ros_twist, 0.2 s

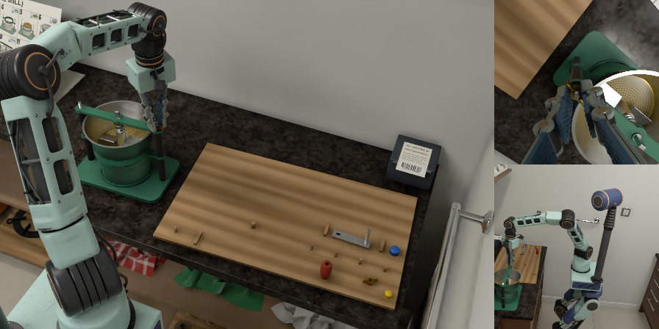R 523 129 1041, 1 1 -100, -84 54 0, 14. Base. Camera -432 -477 2013, 66 25 -71, 38 -92 2

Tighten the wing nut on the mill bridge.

twist: {linear: {x: 0.003, y: 0.000, z: -0.001}, angular: {x: 0.01, y: -0.01, z: -0.40}}
gripper: {position: 0.000}
cmd_vel: {linear: {x: 0.000, y: 0.000}, angular: {z: 0.00}}
